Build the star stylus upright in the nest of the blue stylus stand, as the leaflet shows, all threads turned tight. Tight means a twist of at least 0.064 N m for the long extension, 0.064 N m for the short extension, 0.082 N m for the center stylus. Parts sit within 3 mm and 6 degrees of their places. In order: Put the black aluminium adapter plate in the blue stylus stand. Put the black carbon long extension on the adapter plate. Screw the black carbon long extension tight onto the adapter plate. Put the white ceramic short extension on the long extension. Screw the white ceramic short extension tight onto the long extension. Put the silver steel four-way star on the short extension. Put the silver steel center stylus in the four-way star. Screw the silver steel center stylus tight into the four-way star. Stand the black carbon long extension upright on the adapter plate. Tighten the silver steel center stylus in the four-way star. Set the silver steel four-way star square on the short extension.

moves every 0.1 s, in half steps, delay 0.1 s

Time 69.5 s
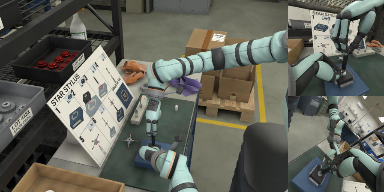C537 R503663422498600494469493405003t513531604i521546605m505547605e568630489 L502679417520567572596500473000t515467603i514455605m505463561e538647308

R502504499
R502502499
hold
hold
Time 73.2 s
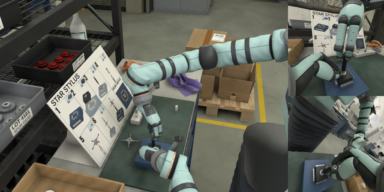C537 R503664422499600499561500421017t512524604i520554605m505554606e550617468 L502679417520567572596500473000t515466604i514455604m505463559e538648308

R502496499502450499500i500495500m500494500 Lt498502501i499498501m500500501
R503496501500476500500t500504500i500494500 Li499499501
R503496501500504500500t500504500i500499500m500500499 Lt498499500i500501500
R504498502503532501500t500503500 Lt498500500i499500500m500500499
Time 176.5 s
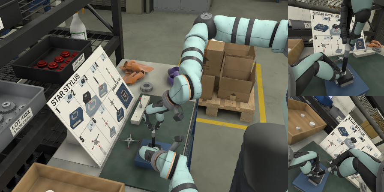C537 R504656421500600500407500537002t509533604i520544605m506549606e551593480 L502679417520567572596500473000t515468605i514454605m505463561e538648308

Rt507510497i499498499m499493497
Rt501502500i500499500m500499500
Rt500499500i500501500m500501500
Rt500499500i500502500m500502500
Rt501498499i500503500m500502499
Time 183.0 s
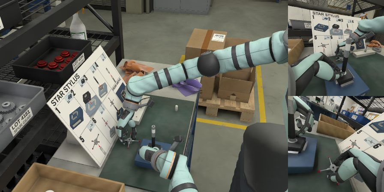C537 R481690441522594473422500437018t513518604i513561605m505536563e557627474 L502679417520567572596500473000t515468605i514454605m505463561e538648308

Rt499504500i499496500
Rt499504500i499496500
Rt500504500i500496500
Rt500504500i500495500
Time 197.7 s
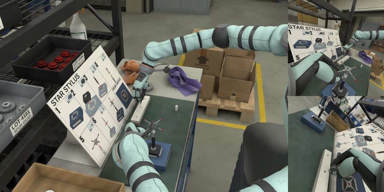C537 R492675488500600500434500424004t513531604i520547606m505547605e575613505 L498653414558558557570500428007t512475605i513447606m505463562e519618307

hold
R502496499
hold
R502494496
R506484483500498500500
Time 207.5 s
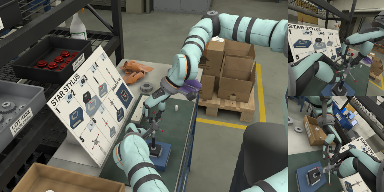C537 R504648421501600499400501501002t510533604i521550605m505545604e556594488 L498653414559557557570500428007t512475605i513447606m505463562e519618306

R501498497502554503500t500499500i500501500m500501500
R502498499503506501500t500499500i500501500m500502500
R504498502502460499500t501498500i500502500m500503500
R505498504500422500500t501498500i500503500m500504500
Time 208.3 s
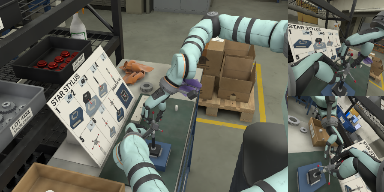C537 R504649422501600501412502452012t511528604i522555605m505550604e563598497 L498653414559557557570500428007t512475605i513447606m505463562e519618306

R498496501498392501500t500499500m500501500
R500496500497390499500i500498500
R500494500497390499500
R500496500497390499500t500499500
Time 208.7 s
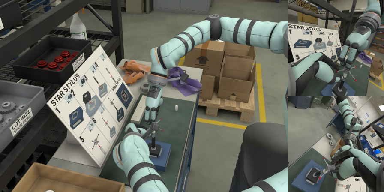C537 R504648422500600501476501403013t511527604i521554605m505551604e560603492 L498653414559557557570500428007t512475605i513447606m505463562e519618306

R501496497499388498500t501498500i499500500m500502501
R502496496500388500500
R502496496500394500500t502502500i499497500m501499501
R502494499500416500500t502504501i499495500m501497501
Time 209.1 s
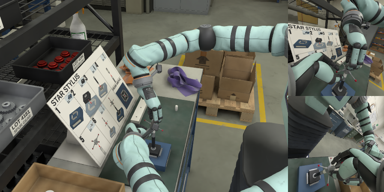C537 R503648422500600499556500417015t511526604i521554605m505553605e549603474 L498653414559557557570500428007t512475605i513447606m505463562e519618306

R502494499503440501500m501496501
R504496500503468501500t501504500i500495500m500495500
R505498501503496501500t500505500i500495500m500495500
R504498502500524500500t500501500i500500499m500494500
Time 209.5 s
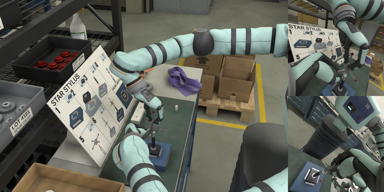C537 R503648421500600500582500443007t513529605i520549606m506548606e546601466 L498653414559557558570500428007t512475605i513447606m505463562e519618306

R504498502500550500500t500504499i499498499m500499499
R504498502500578500500t501509497i499497499m499498498
R505498504500600500500t502513495i499494498m499497497
R505498504500610500500m499495497
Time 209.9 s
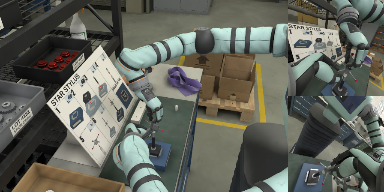C537 R503648422500600501539501408005t512531604i520548606m505548605e553605481 L498653414559557558570500428007t512475605i513447606m505463562e519618306

R505498501498612501500i499493498m500494498e552496583
R504498500498610501500t503510497
R504498500498610501500i498493498m500495498
R503498498498610501500
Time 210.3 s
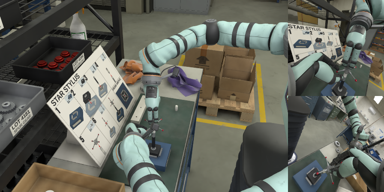C537 R504648422501600501457502410003t512531604i521548606m505546605e562600496 L498653414559557557570500428007t512475605i513447606m505463562e519618306

R505500497498608501500
R505500497498610501500e491482492
R503498498499610503500
R501498497501610502500
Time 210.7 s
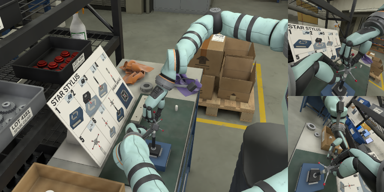C537 R504648422501600500408501461003t512531604i520548606m505546605e560594494 L498653414559557557570500428007t512475605i513447606m505463562e519618306

R501498497501606502500t502508498i499495498m500498499
R501498497502586503500t501502500i500499500m500499500
R501498497502560503500t500499500i500501500m500501500
R502498499503532501500t500499500i500502500m500501500
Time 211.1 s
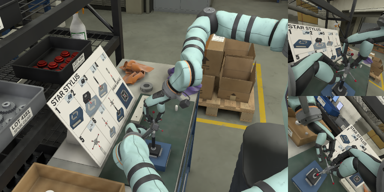C537 R504648421500600499404500529005t511530605i521548606m505546605e552589483 L498653414559557557570500428007t512475605i513447606m505463562e519618306

Rt500498500i500502500m500502500
Rt500498500i500503500m500503500
R504498502t501495500i500505500m500506500
Ri499504500m500506500
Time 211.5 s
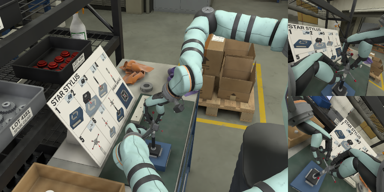C537 R504648421500600500407500538010t511528605i521551606m505549605e551588481 L498653414559557557570500428007t512475605i513447606m505463562e519618306

Rt501497500
R503496501500498500500
R503496501500478500500
R503498501500454500500
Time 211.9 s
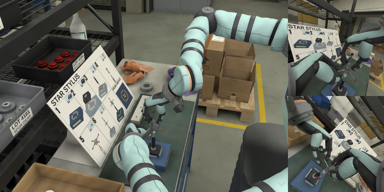C537 R504648421500600500405500531017t512525605i520554606m505554605e552589483 L498653414559557558570500428007t512475605i513447606m505463562e519618306

R504498502500428500500
R504498502497404499500
R504498502497392499500
R502496503498390501500
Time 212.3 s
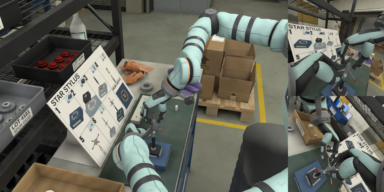C537 R504648421501600501403501475017t512525605i520554606m505554605e560595495 L498653414559557558570500428007t512475605i513447606m505463562e519618306

R502496503498390501500
R499496503498390501500
R497496499498390501500
R499494498497390499500
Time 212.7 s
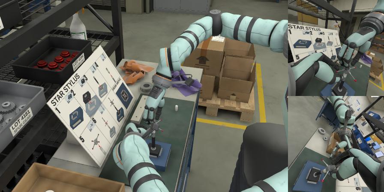C537 R504648422500600502453502412017t512525605i520554606m505554605e562600495 L498653414559557557570500428007t512475605i513447606m505463562e519618306

R501496497497390499500
R501496497497388499500
R501496497499390498500
R502494496502392499500t500504500i500496500m500498500
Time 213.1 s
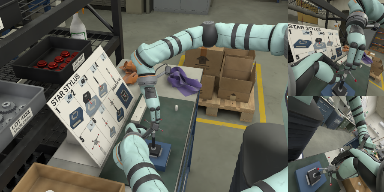C537 R503648422500600500535500406017t512524605i520554606m505554605e552603480 L498653414559557557570500428007t512475605i513447606m505463562e519618306

R503494498502410499500t500507500i500494500m500495500
R503496498502434499500i500494499
R503496501501464502500t500506499i500493499m500495500
R503496501501490502500t500501500i500496500m500495500
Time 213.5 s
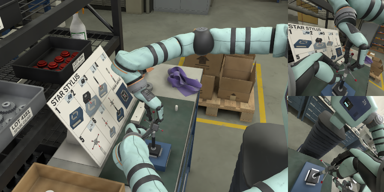C537 R503648421500600499581499442008t512530605i520549606m505550605e546601467 L498653414559557558570500428007t512475605i513447606m505463562e519618306

R504496502502518499500i500499500m500497500
R504498502502544499500t501506498i499498499m500499499e517524534
R505498501501574502500t501511496i499497498m500498498
R504498502500598500500
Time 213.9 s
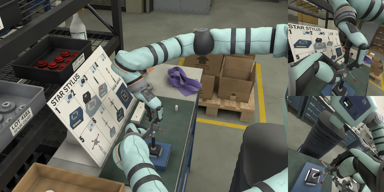C537 R503648421500600500567500425006t512530605i520548606m505549605e550605475 L498653414559557558570500428007t512475605i513447606m505463562e519618306

R505498504500608500500t502510497i499496498m500496498
R505498501498610501500t503510497i499495498m500495498
R504498500498610501500
R504498500498610501500
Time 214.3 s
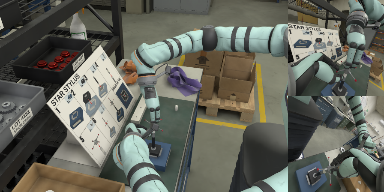C537 R504648422500600501491501400004t511532604i520548605m506549605e560606492 L498653414559557557570500428007t512475605i513447606m505463562e519618306

R503498498498608501500
R503498498498608501500
R503498498498610501500
R503498498499610503500
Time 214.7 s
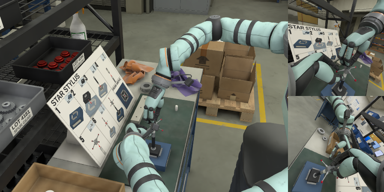C537 R504648422501600501421501439004t512532604i520548605m506549605e563600497 L498653414559557557570500428007t512475605i513447606m505463562e519618306

R502498496501610502500
R501498497501608502500t503508498i499496499
R501498497501590502500t501503499i500498499m500498499
R502498499503562501500t500499500i500501500m500501500
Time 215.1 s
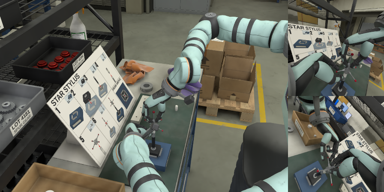C537 R504648421500600499401500515005t512531604i520548605m506549605e554595486 L498653414559557557570500428007t512475605i513447606m505463562e519618306

R503498501503516501500t500499500m500502500
R504498502503468501500t500498500i500503500m500502500
R504498502502428499500t500498500i500503500m500503500
R505498504500404500500t500496500i500505500m500504500
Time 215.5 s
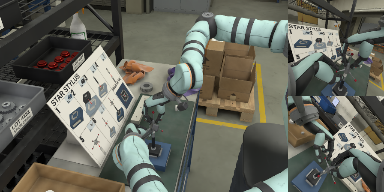C537 R504648421500600500401500514009t511529604i521550605m506551605e556597489 L498653414559557558570500428007t512475605i513447606m505463562e519618306

R503496505500394500500i500503500
R502496503500390500500
R501496502498388501500t501498500i500501500m499500500
R498496501497390499500m500499500
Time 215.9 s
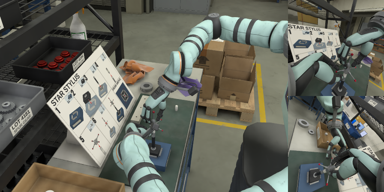C537 R504648422501600502422502438016t511526605i521553605m506555605e563600497 L498653414559557557570500428007t512475605i513447606m505463562e519618306

R498496501497392499500
R500496500497390499500t501499500
R500496500497388499500
R501496497499390498500
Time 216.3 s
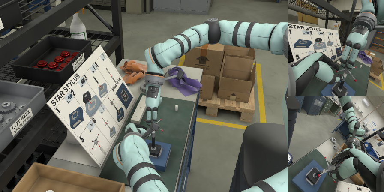C537 R504648422500600501493501400017t512525604i521554605m506554605e558605489 L498653414559557557570500428007t512475605i513447606m505463562e519618306

R502496496500390500500
R502494496500392500500t500503500i499499500m500498500
R503494498502410499500t500505500i499496500m500495500
R502494499502434499500t500505500
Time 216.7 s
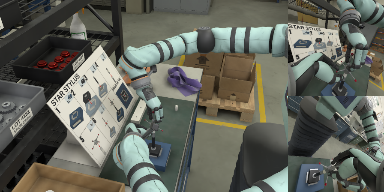C537 R503648422500600499567499426015t513525605i520553605m506553605e548603471 L498653414559557557570500428007t512475605i513447606m505463562e519618306

R503496501503462501500t500505500i500496500m500495500
R504496500503488501500t500505500i500496500m500495500
R505498501500518500500t500503500i500496500m500495500
R504498502500546500500t500503499i500499500m500499499
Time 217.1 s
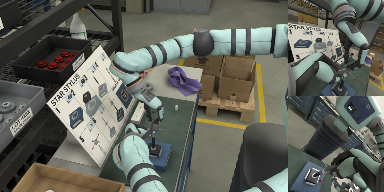C537 R503648421500600500581500442007t513529605i520549605m506548606e547602468 L498653414559557558570500428007t512475605i513447606m505463562e519618306

R505498504500574500500t501507497i500499499m499498498
R505500504500598500500t502512495i499497498m499496497
R504498502500608500500
R505498501498610501500t502510497i499495498m500495498e548498581
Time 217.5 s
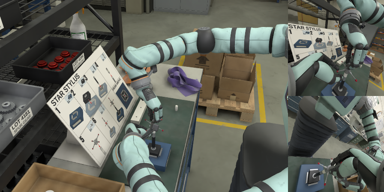C537 R503648422500600501533501406004t512532604i520549605m505547605e555606485 L498653414559557558570500428007t512475605i513447606m505463562e519618306

R505498501498610501500t502509497i499494498
R504498500498610501500
R503498498498610501500
R505498497498610501500e508466514
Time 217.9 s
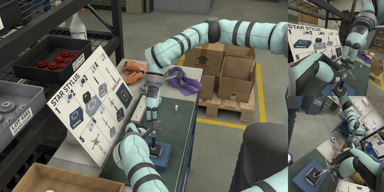C537 R504648422501600502452502412004t512532604i520549605m505547605e563599497 L498653414559557557570500428007t512475605i513447606m505463562e519618306

R505498497498610501500
R502498496499610503500
R501498497499610503500
R501498497501608502500t502507498i499496499m500497499
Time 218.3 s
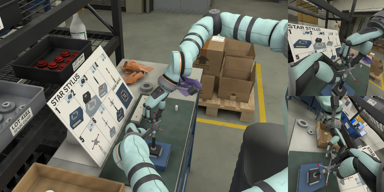C537 R504648422501600499401501487004t512532604i520549605m505547605e559594492 L498653414559557557570500428007t512475605i513447606m505463562e519618306

R501498497501590502500t501503499i499498499m500499499
R501498497502566503500t500499500i500501500m500501500
R502498499503538501500t500499500m500501500
Rt500499500i500502500m500502500
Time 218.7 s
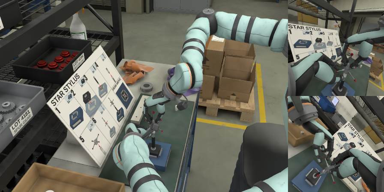C537 R504648421500600499406500535006t512530604i520550605m505547605e552590482 L498653414559557557570500428007t512475605i513447606m505463562e519618306

Rt500498500i500503500m500503500
Rt500497500i500504500m500504500
Rt501497500i500503500
Ri501500500m500502500
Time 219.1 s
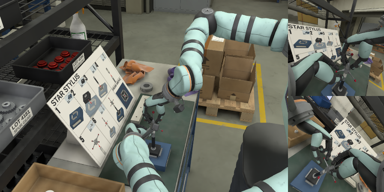C537 R504648421500600500407500538012t511528604i520553605m505551605e552590481 L498653414559557557570500428007t512475605i513447606m505463562e519618306

R504496500500486500500t501498500i500499500m500502500
R504496500500462500500i499500500m500502500
R503498501500434500500
R504498502498410501500t500499500
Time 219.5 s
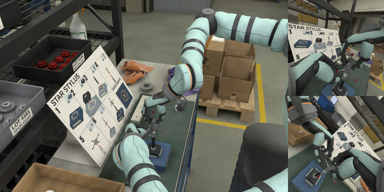C537 R504648421501600500402500518015t512526604i520553605m506553605e555593487 L498653414559557558570500428007t512475605i513447606m505463562e519618306

R503498505498396501500
R503498505500390500500
R502496503497390499500
R498496501497390499500
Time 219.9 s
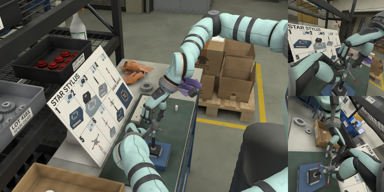C537 R505649422501600502418502443016t512525604i520554605m505554605e563597497 L498653414559557557570500428007t512475605i513447606m505463562e519618306

R497496499498390501500
R499496498497390499500
R502496499497390499500
R501496497497390499500
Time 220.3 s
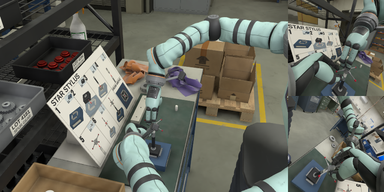C537 R504648422500600501487501401016t512525604i520554605m505554605e558603491 L498653414559557557570500428007t512475605i513447606m505463562e519618306

R501496497499390498500
R502494496502390499500i500501500
R502496496502404499500t500504500i500497500m500496500
R503496498502428499500
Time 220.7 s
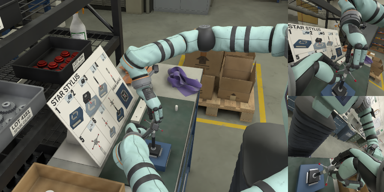C537 R503648422500600499564500423017t512525604i520554605m505554605e548602472 L498653414559557557570500428007t512475605i513447606m505463562e519618306

R504496500503456501500m500496500
R503496501501482502500t500503500i500496500m500496500
R504498502500510500500t500503500m500496500
R504498502502536499500t500503500i500496500m500496500
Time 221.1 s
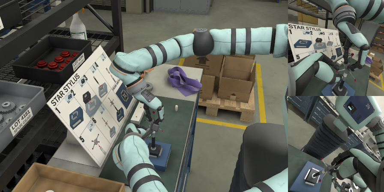C537 R503648421500600499582500442008t513529604i520550605m506549605e546602467 L498653414559557558570500428007t512475605i513447606m505463562e519618306

R504498502502566499500t500499500i500501500m500495500
R505498504500592500500t501503499i500499499m500499499
R506498503498606501500t502507498i500498499m500499499e549512594
R506498503498610501500t502511497i499495499m499498498
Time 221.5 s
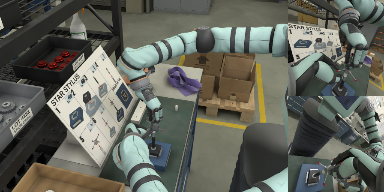C537 R503648421500600501538501408006t512529604i520550605m506545605e554604484 L498653414559557558570500428007t512475605i513447606m505463562e519618306

R505498501498610501500
R504498500498610501500i499493498m500496498
R503498498498608501500i499492497m500497499
R505498497498606501500
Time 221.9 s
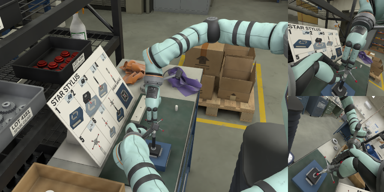C537 R504648422500600501457502410002t511532604i520550605m505544603e562598496 L498653414559557557570500428007t512475605i513447606m505463562e519618306

R505500497498606501500t503508497m500499500
R502498496498608501500
R502498496499610503500
R501498497501612502500
